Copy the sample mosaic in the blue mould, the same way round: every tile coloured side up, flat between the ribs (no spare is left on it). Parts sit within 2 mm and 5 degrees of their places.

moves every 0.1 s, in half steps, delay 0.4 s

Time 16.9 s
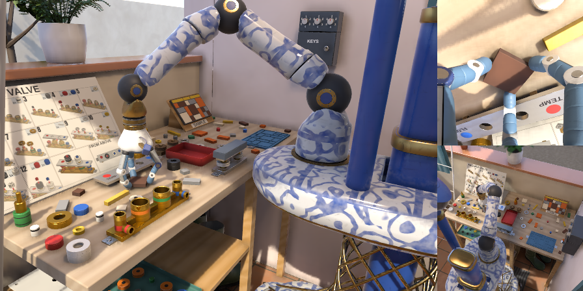C519 R445601460500600499400500498052t500467646i530517646m470517646e507492487

R581480594500540500500e572450529
R583492598500546498500e570456525
R584498600500550498500e565464520
R582500600500554498500e562470514
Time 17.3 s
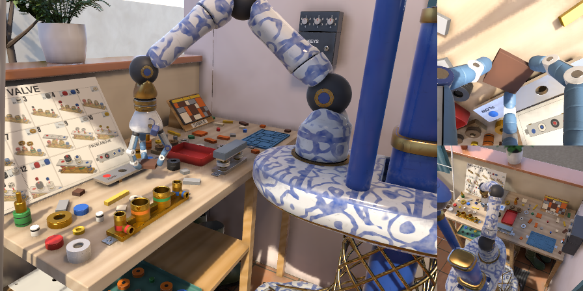C519 R453590469500600499401500510052t500467646i530517646m470517646e516483490

R584500600500556498500e560474512
R583500598500558498500e554478509
R583500596502560498500e549480508
R585500596502562498500
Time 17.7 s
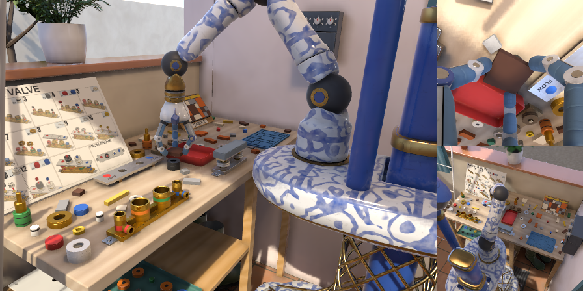C519 R470588490499600499410500543052t500467646i530517646m470517646e531473495

R589500595500562498500
R589500593500562498500
R591500591500564498500
R590498589502562498500
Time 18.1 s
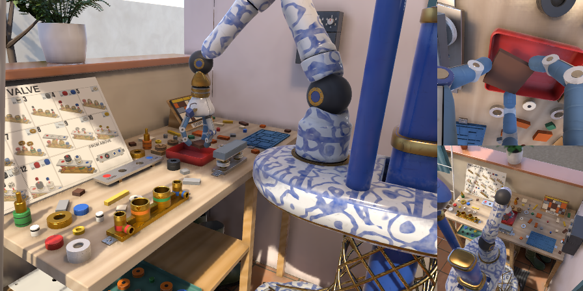C519 R488588510499600500436500577052t500467646i530517646m470517646e543468498

R592498585502558498500
R592500585502556500500
R592500587502554500500
R594500588502552498500e534510528
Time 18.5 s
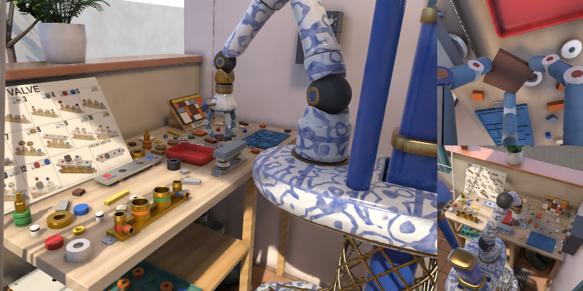C519 R507588530500600499478501597052t500467646i530517646m470517646e552466500

R592502587500548498500
R590504585500544500500
R585514582502536500500
R574524573502528498500t500505499i490496497m510496497
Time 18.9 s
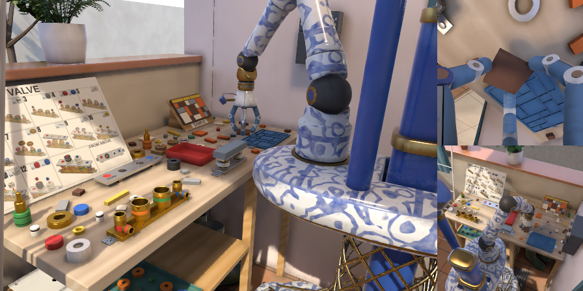C519 R527588549499600499519501598052t500467646i530517646m470517646e559466503

R549534552502518498500
R526536527502510500500
R509522509
hold
